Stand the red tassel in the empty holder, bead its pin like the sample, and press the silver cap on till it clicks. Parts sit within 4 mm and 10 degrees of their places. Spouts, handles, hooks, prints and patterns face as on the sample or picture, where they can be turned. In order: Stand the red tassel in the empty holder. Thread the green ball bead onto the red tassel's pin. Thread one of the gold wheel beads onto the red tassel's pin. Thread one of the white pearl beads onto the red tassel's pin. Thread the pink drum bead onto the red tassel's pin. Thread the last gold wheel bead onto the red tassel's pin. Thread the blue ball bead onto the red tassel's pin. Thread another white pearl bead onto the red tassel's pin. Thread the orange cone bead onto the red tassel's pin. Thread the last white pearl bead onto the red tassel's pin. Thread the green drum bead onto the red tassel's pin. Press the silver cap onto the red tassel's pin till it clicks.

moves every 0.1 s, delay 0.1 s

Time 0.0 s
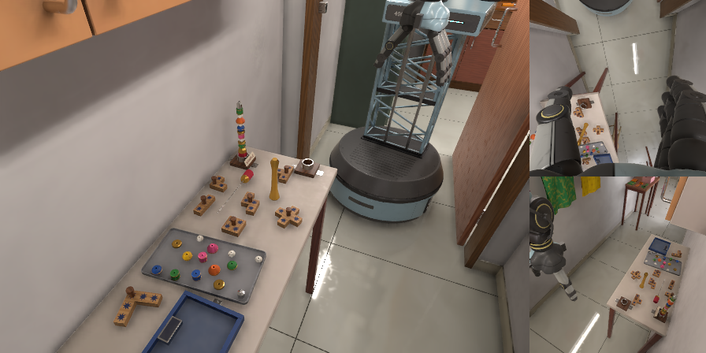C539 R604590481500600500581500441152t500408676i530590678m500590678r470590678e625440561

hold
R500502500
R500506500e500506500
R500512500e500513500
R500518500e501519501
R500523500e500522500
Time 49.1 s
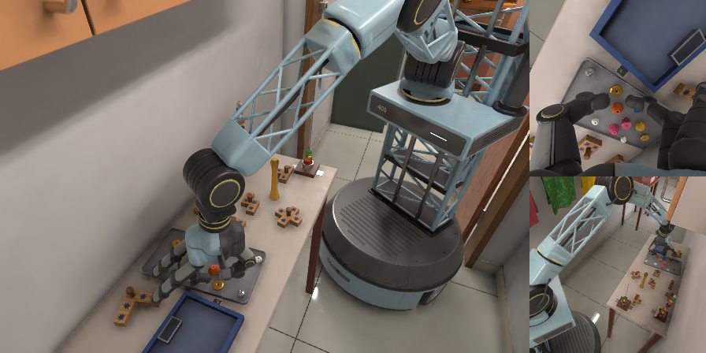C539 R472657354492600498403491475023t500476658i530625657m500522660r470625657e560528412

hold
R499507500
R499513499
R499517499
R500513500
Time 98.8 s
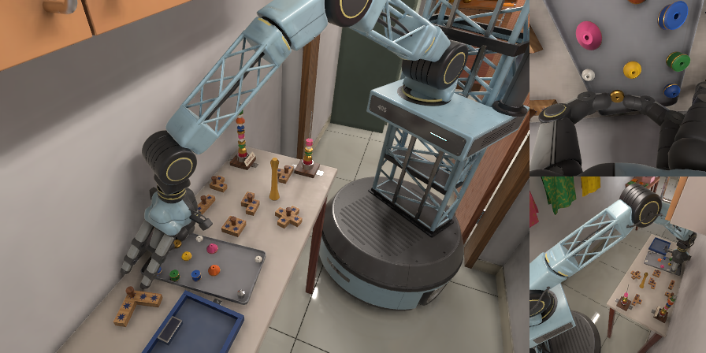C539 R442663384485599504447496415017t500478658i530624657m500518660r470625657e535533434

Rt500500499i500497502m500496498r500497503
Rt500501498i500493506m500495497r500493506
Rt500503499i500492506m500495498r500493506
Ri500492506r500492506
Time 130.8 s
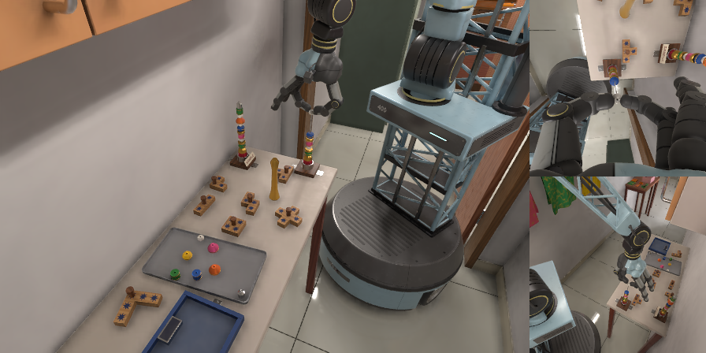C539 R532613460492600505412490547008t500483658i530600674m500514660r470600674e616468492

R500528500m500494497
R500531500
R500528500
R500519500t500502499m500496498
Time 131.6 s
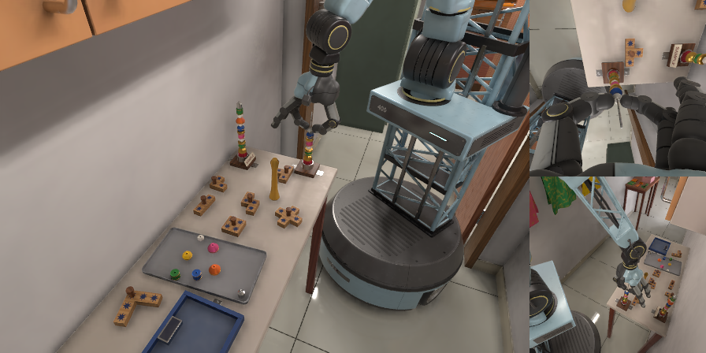C539 R532627460492600505412490547009t500482658i530600674m500514660r470600674e607469482

Rt500496500i500511494m500505500r500511493
Ri500516490r500516490
Rt500498500i500516489r500516489
Ri500513490r500514490
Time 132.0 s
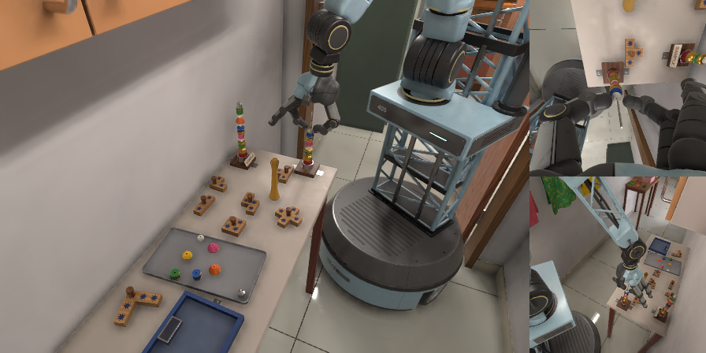C539 R532627460492600505412490547017t500479658i530614665m500519660r470614665e607469483

Ri500510493r500509493
Ri500506495r500506495
Ri500503498
Ri500501499r500503497
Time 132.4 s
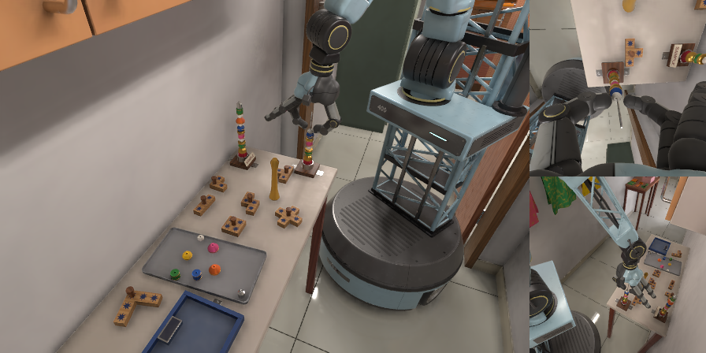C539 R532627460492600505412490547018t500478658i530623659m500519660r470622659e607469483

hold
hold
R495499492t500497500m500503500
R490498482t500496500m500504500
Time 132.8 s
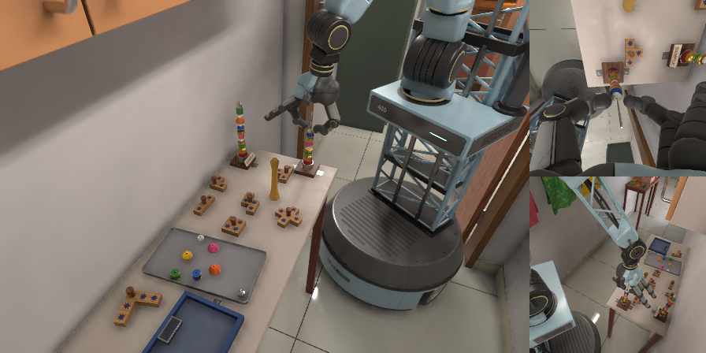C539 R531627459492600505412490547019t500478658i530625657m500520660r470622659e606470482

R482496468
R476495459
R471494452
R470495451
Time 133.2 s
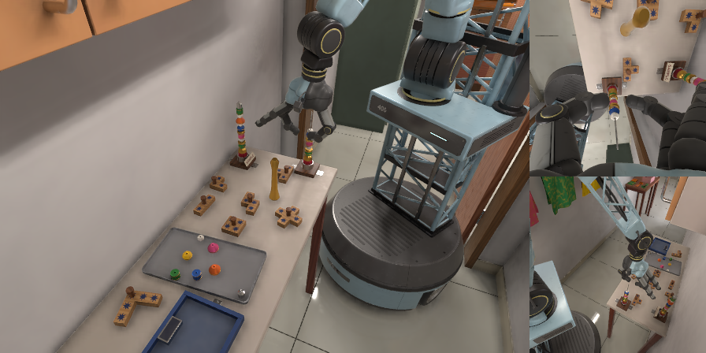C539 R522626444492600505412491547025t500475658i530625657m500523661r470622659e600472473

R469496452499499500500
R468499453
R467503453499498500500
R467506454
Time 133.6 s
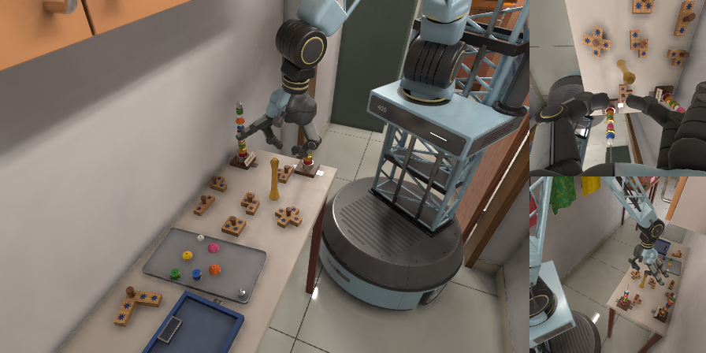C539 R510625424493600505412491546025t500475658i530625657m500523661r470622659e591478460

R467511455
R466515456499499500500
R468519456
R468521457499498500500
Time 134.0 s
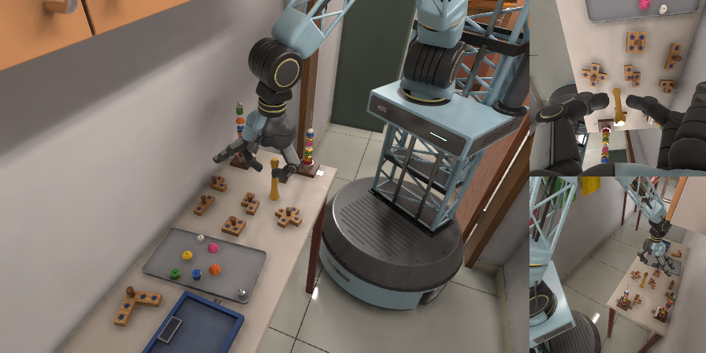C539 R497630406493600504411492545025t500475658i530625657m500523661r470622659e579488446

R470523458
R470524458
R471525457499499501500
R471525457
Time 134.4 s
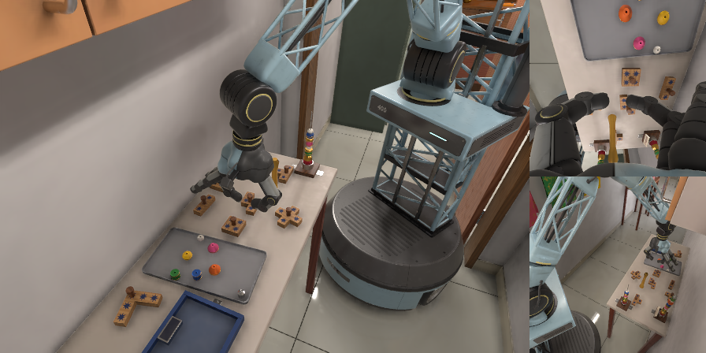C539 R485640389494600504410493543025t500475658i530625657m500523661r470622659e568501434

R471526458498499500500
R472526458498499500500
R474526461
R478524466499499501500
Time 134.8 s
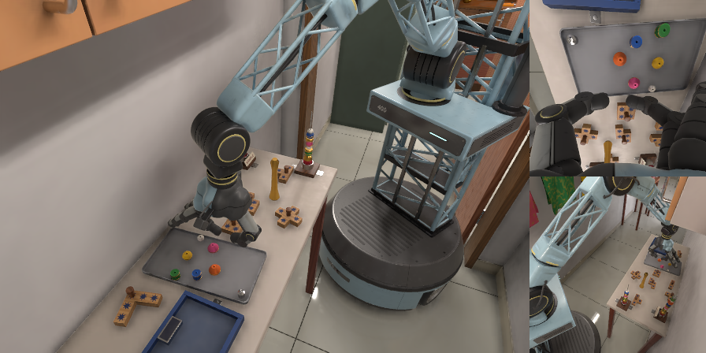C539 R474651372495600503410494542025t500475658i530625657m500523661r470622659e558517423

R484518476499499501500
R490512486499499500500
R496505494
hold
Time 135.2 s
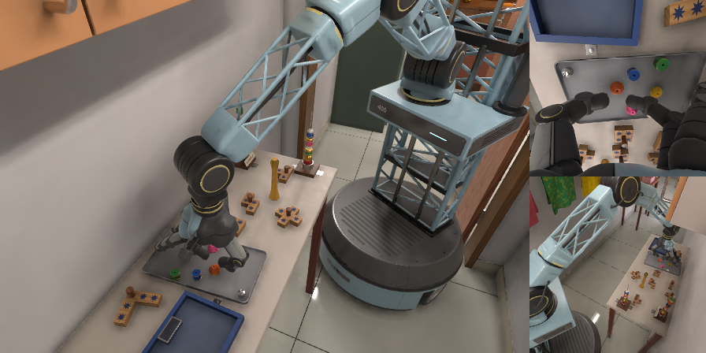C539 R469656365495600503409494541025t500475658i530625657m500523661r470622659e554526419

R500500500
hold
hold
hold
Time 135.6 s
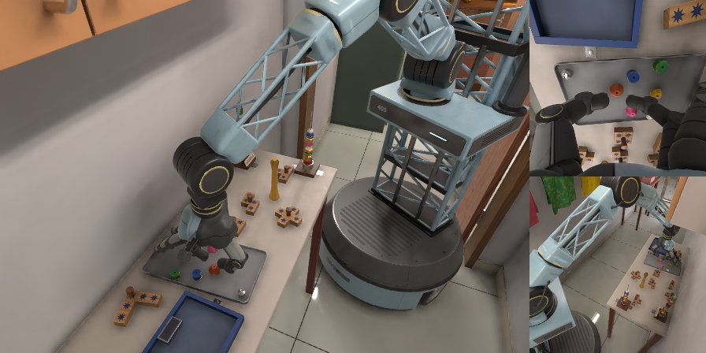C539 R469656364495600502409494541025t500475658i530625657m500523661r470622659e554526419

hold
R500504500
R499508500
R499512500
R499512500
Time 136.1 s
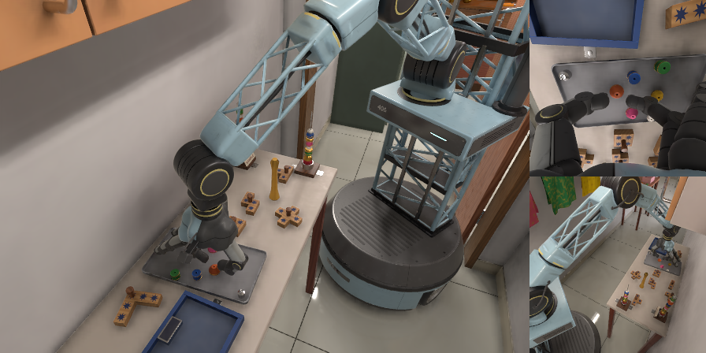C539 R469659364495600502409494541025t500475658i530625657m500523661r470622659e553527419

R500510499
R500508499
R500505500
hold
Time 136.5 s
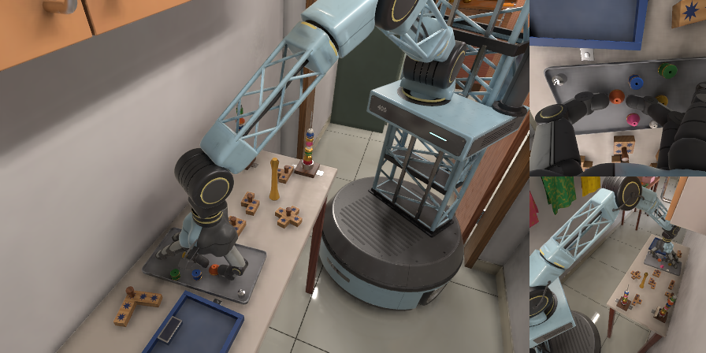C539 R469662364495600502409494541025t500475658i530625657m500523661r470622659e552529418

hold
Rt500504500m500498500r500503497
Rt500507500m500494500
hold
Rm500494500r500503497
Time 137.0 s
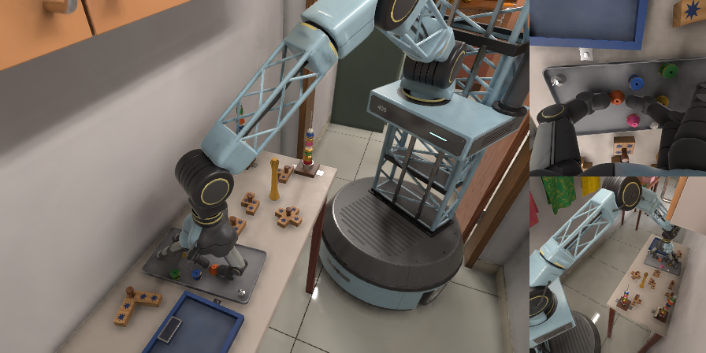C539 R469663364495600502409494541019t500478658i530625657m500521661r470622660e552529418

Rt500500499i500499501m500497498
Rt500502497i500496504m500494496r500499500
Ri500493506r500496503
Rt500504498i500491507m500495498r500495504
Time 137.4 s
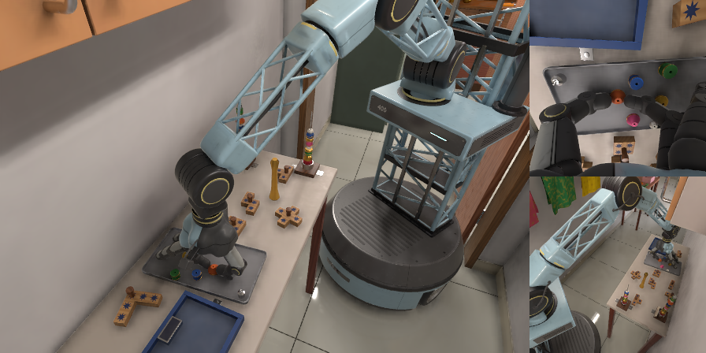C539 R469662364494600502409494541018t500478659i530624658m500519660r470620661e552529418

Ri500492506r500497503
Ri500496503r500498501
Rt500502499
Ri500502499r500497502
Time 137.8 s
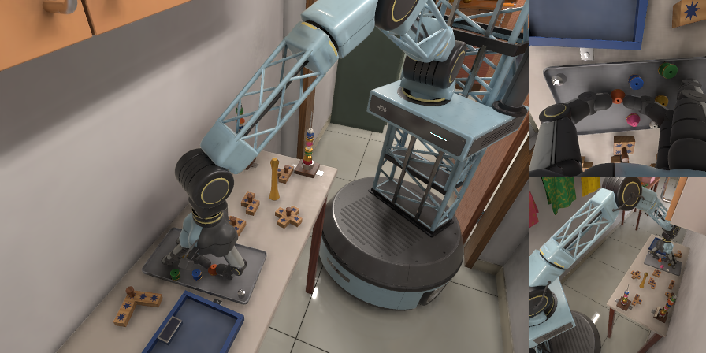C539 R469662364494600502409494541015t500479657i530609669m500518660r470612667e552529418

Rt500501499i500501499m500498499r500499501
Rt500500501m500499500r500501500
Rt500499500m500501500
hold
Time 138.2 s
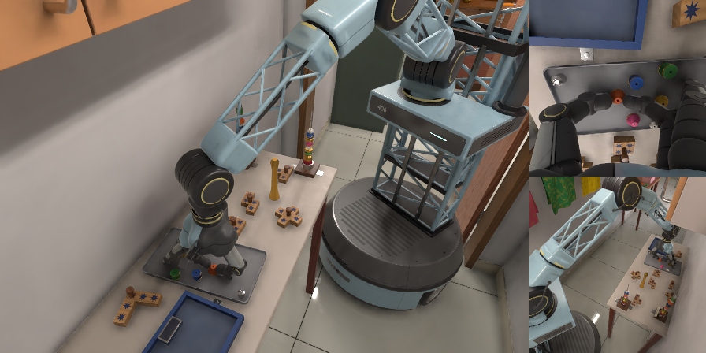C539 R469662364494600502409494541016t500479657i530610669m500518660r470612667e552529418

Rt500498500m500502500
Rt500498500i500500501m500502500
Rt500498500i500503498m500502500r500504497
Ri500508494m500502500r500509493
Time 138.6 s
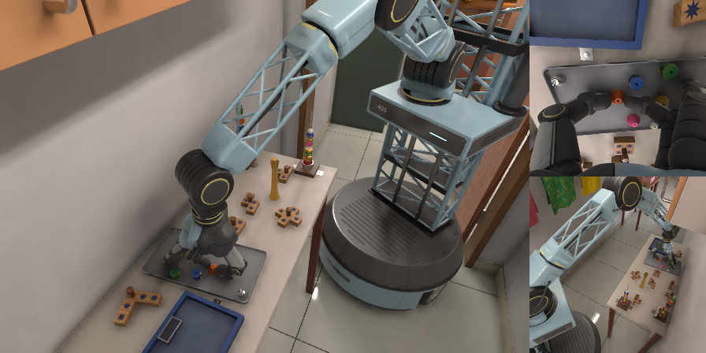C539 R469663364495600502409494541019t500478657i530611668m500520660r470611668e552529418

R500500500i500510492r500509493
R500501500r500509493
R500502500i500509493
Ri500505496r500505496
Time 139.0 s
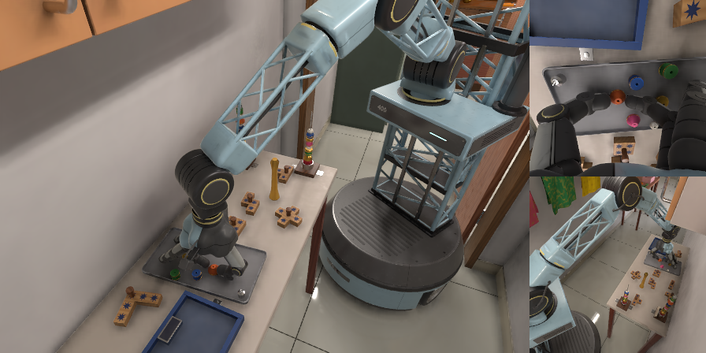C539 R469663364495600502409494541022t500477657i530618663m500522660r470620661e552530418

Rt500504500i500505495m500497500r500505496
Ri500503497m500495500
Rt500504500
Rt500499500m500499499
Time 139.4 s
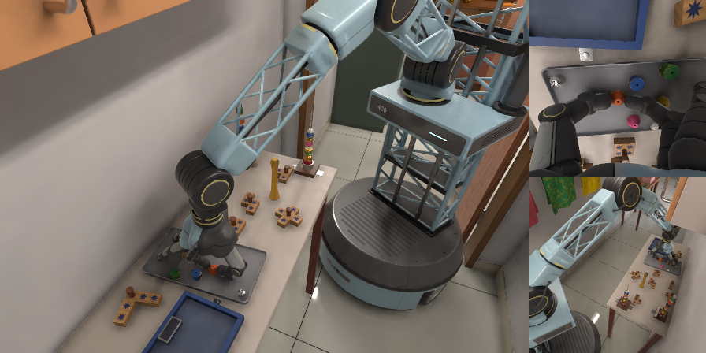C539 R469663364494600502409494541018t500479658i530624657m500520660r470623658e552530418

Rt500501499i500497502m500496498r500499500
Ri500493506m500495497r500496504
Rt500503499i500492506r500494505
Ri500492506r500494504
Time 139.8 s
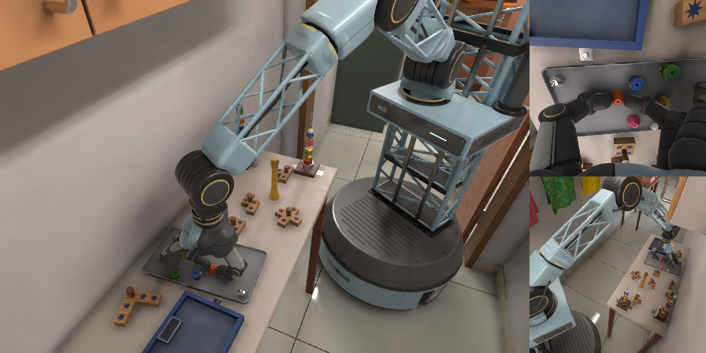C539 R469663364495600502409494541018t500478658i530621659m500519660r470619662e552530418

Ri500492506r500494504
Ri500492505r500493505
Ri500492505r500492505
R500498500i500492505r500493505
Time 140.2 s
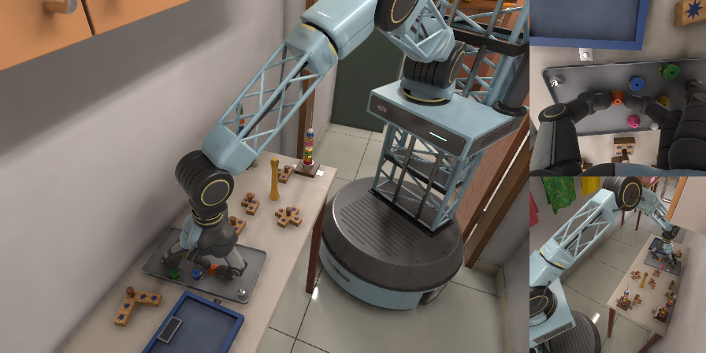C539 R469663364495600502409494541018t500478658i530610668m500519660r470611668e552530418

R500492500
R500483501500499500500t500503498i500494503r500497502
R504474504500497500500i500495503r500499500
R509469510500494500500
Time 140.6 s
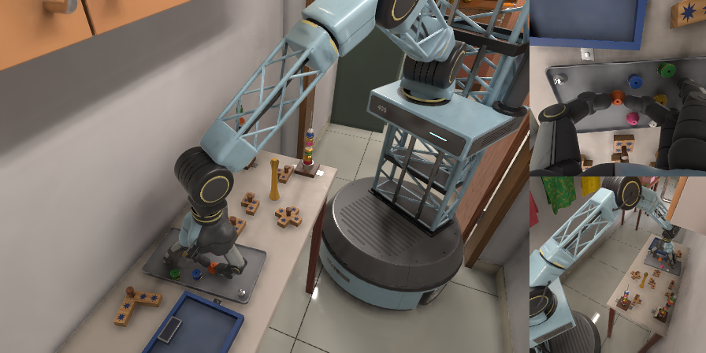C539 R469659364494600502409494540018t500478658i530602672m500519660r470605672e553526419

R519467521500489500500r500499500
R527468532500485500500r500497501
R533470540501484499500
R534472542501485499500m500496498r500497501
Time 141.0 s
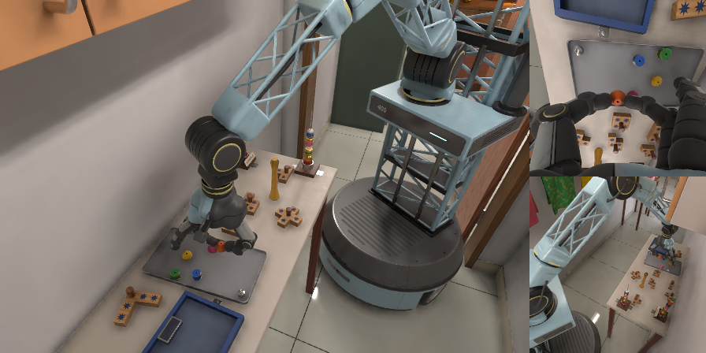C539 R477646374494600501403494525018t500478658i530600674m500519660r470602673e561509430

R534475543501486499500
R534476544500486499500
R533477546500486499500
R533478545501486499500
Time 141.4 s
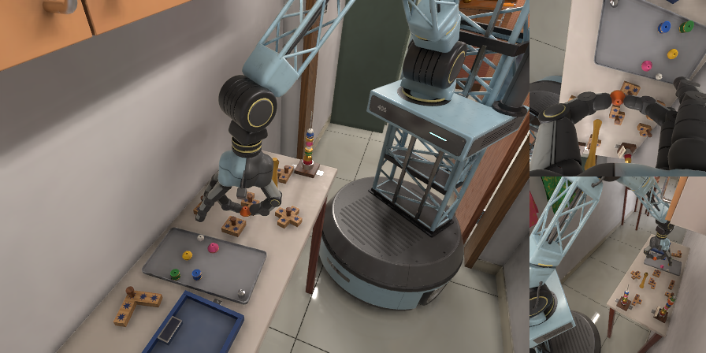C539 R491636391493600499400493505018t500478658i530600674m500519660r470600673e571493445

R532478546501486499500
R532478546501486498500
R530479548501486498500
R530479547501486499500
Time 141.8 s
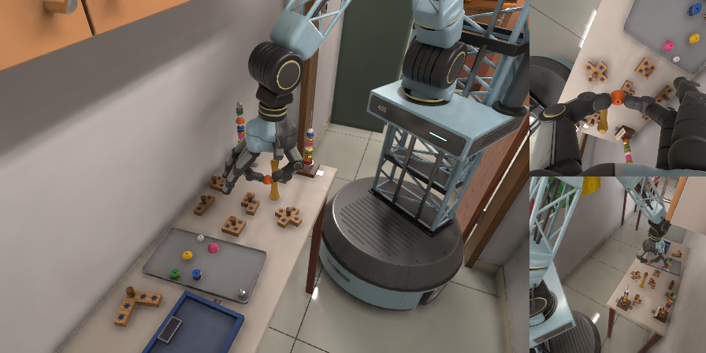C539 R504627410494600499401494485018t500478658i530600674m500519660r470600673e582481461

R529480548501486499500
R529479549501486499500
R527480550501485498500
R526480550501484498500
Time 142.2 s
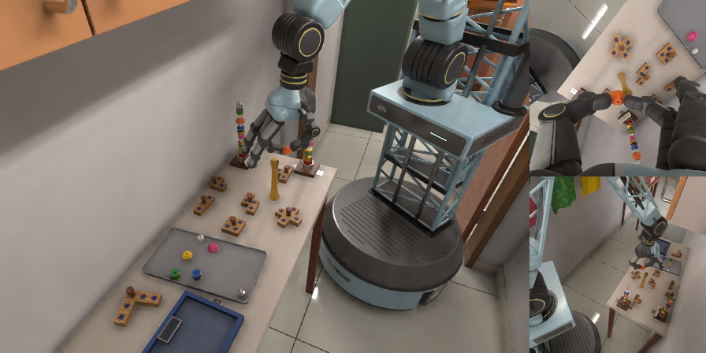C539 R515619429494600498406494466018t500478658i530600674m500519660r470600673e596472477

R525481551501484499500
R523481550501483499500
R520483546501484499500
R515487539501486499500
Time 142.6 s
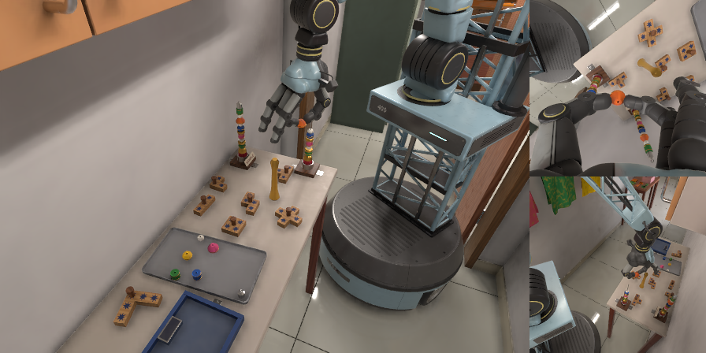C539 R525611450495600497417495445018t500478658i530600674m500519660r470600673e611468490

R510491530501489499500
R506494521501493499500
R503498513
R502500507500499499500
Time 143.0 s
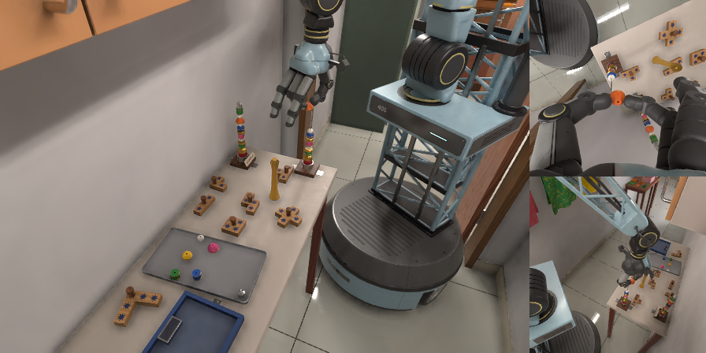C539 R529608461496600497425495434018t500478658i530600674m500519660r470600673e618467494

R501501504
hold
R500500500501500500500
hold
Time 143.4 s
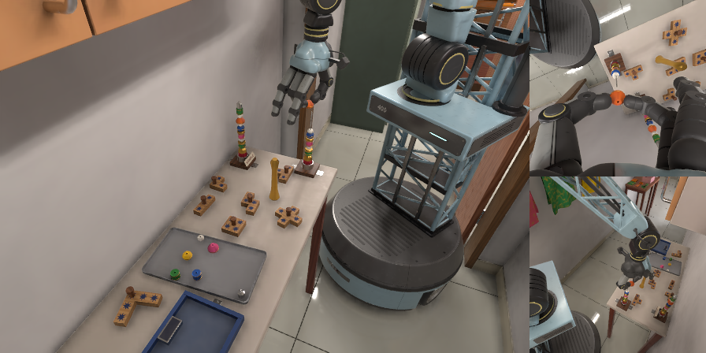C539 R530608462497600497426496433018t500478658i530600674m500519660r470600673e618467494

hold
hold
R503502497
R507503494
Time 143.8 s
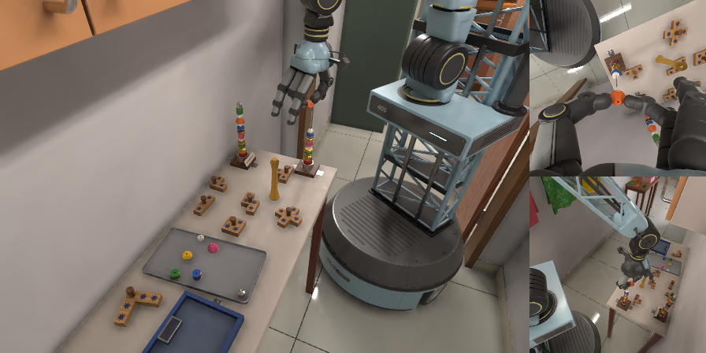C539 R530608462497600498426496433018t500478658i530600674m500519660r470600673e618467494

R508504493
R506504495
R502505498
R499505500
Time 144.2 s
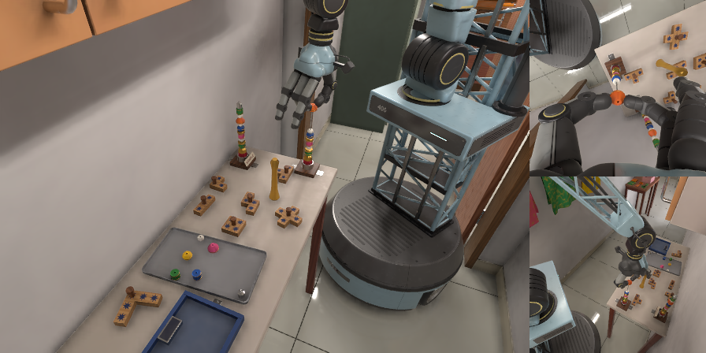C539 R532610460497600498426496433018t500478658i530600674m500519660r470600673e618467494

R498504502
R498504502
R500505501
R500505500
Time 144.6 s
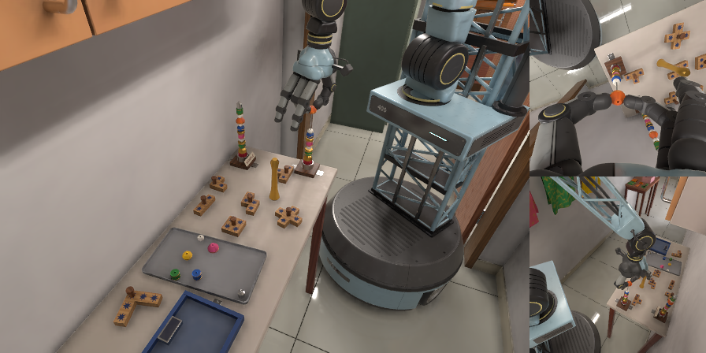C539 R532612460497600498426496433018t500478658i530600674m500519660r470600673e616468493

R500503499
hold
hold
hold
R501506500
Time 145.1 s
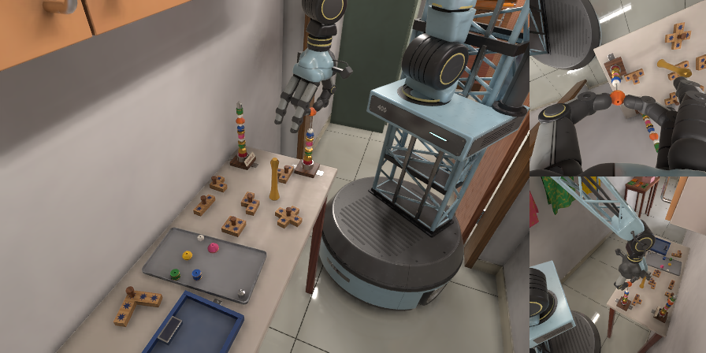C539 R532613460497600498426496433018t500478658i530600674m500519660r470600673e615468493

R501514500
R500523500
R500526501
R500522501
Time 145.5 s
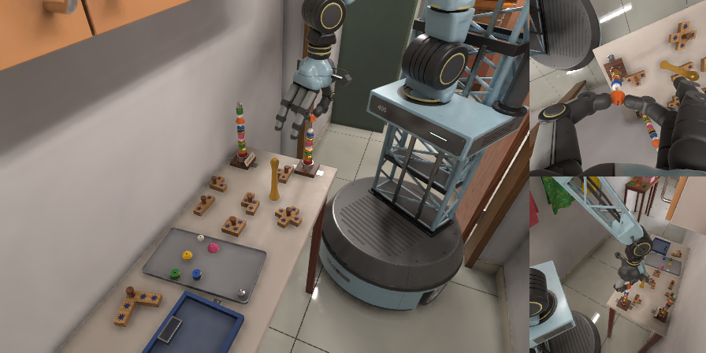C539 R532621460497600498426496433018t500478658i530600674m500519660r470600673e609468490

R500514500m500497499
R500507500t500501500m500499500
Rt500499500m500501500
hold
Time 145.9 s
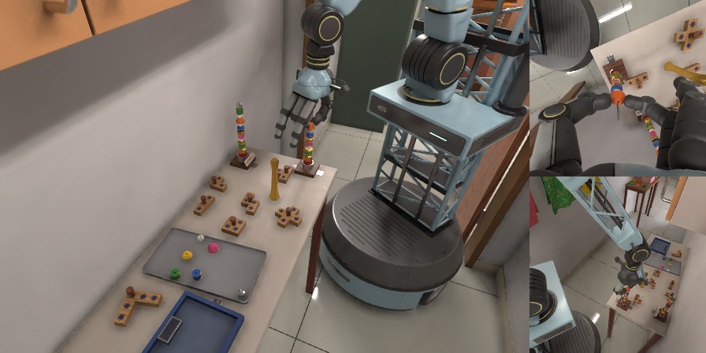C539 R532625460497600498426496433018t500478658i530600674m500520660r470600673e606469488

Rt500498500m500501500
Rt500495500i500511494m500504500r500511494
Ri500516490m500504500r500518489
Ri500516489r500519488
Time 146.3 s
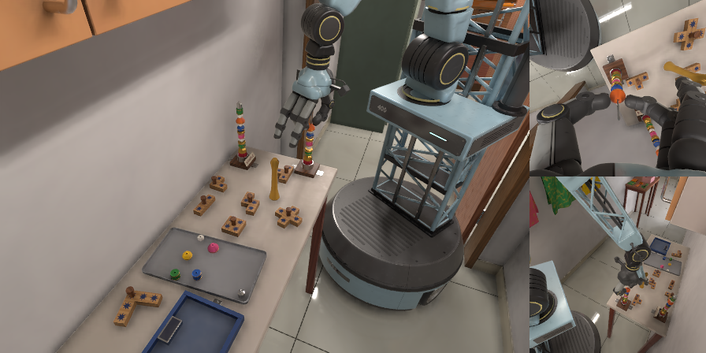C539 R532625460497600498426496433023t500475658i530606671m500522660r470606670e606469488

Ri500514490m500502500r500513491
Ri500510492r500507494
Ri500506495r500504497
Rr500503497
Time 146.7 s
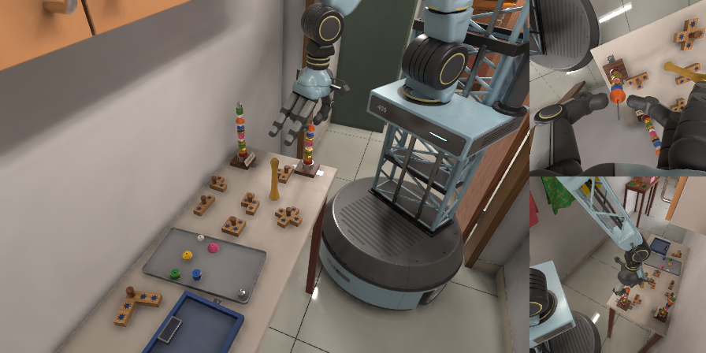C539 R532625460497600498426496433028t500473658i530621660m500525660r470621660e606469488

Ri500505496
Rr500502498
Ri500503497
hold
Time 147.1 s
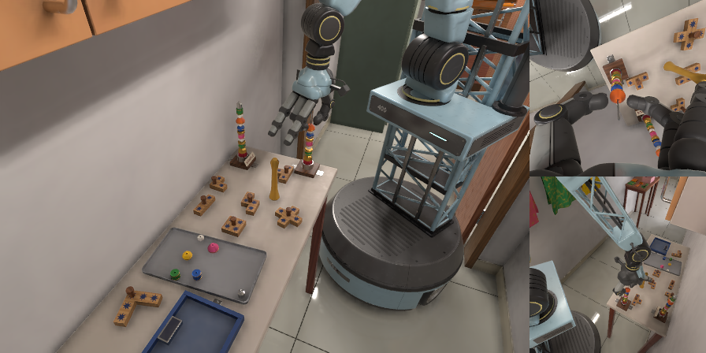C539 R532625460497600498426496433028t500473658i530625657m500525660r470625657e606469488

R502500497499499500500
R506499493499495499500
R508499486498490497500
R508500479497485495500
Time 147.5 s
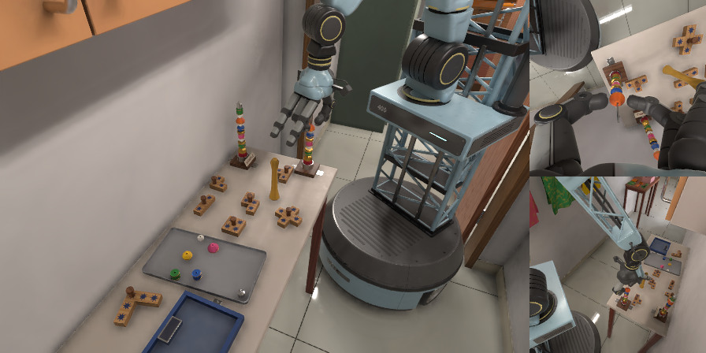C539 R534625457499600496430496428028t500473658i530625657m500525660r470625657e607469488

R505503474496482494500
R502504470496481493500
R498505467496481493500t500504500m500497500
R495506465497481493500t500505500m500495500
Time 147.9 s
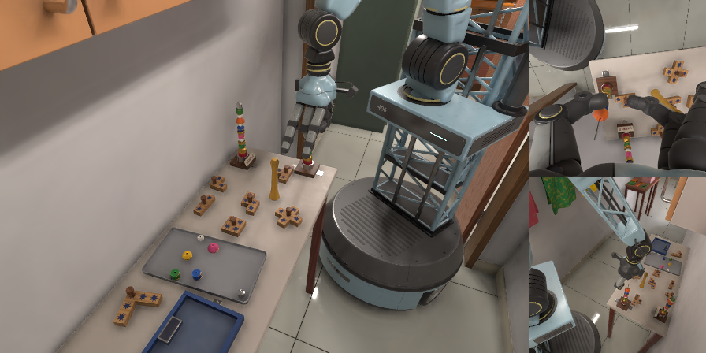C539 R535626446509599493451498413027t500474658i530625657m500524660r470625657e599471483

R494506464497480493500m500495500
R492507463498480493500t500504500
R490508462498481494500t500500499i500498502m500498499r500498502
R487509461498481494500t500499500i500500501m500499500r500501500
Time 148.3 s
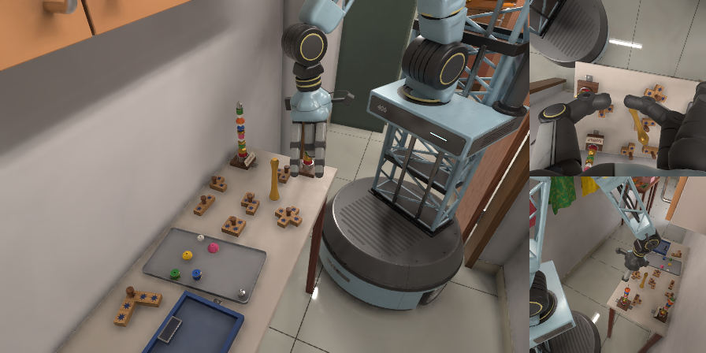C539 R532629431520598495477499403018t500478658i530625657m500519660r470624657e586476475

R486509461499480494500
R484510461500480494500t500501500i500499501m500497499r500499501
R483510461500480494500t500501500i500500499m500499500r500499500
R481510462500481494500i500501499m500499500
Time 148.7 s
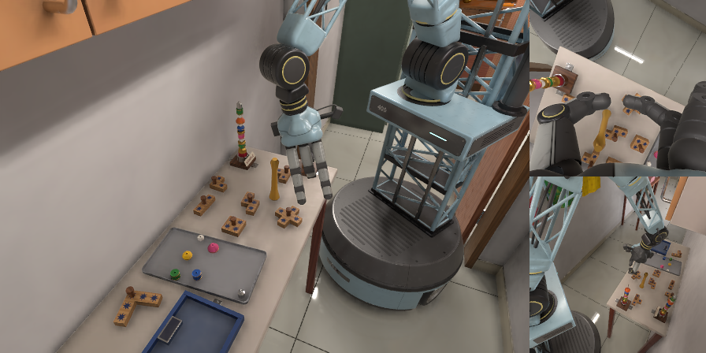C539 R528632417528596500501500400017t500477658i530623658m500518659r470624658e575482468

R478511464500481494500t500502500i500502498m500501501r500502498
R477511464500480495500i500504496r500503497
R475512464501480495500t500501500r500503497
R474512466501480496500r500505496
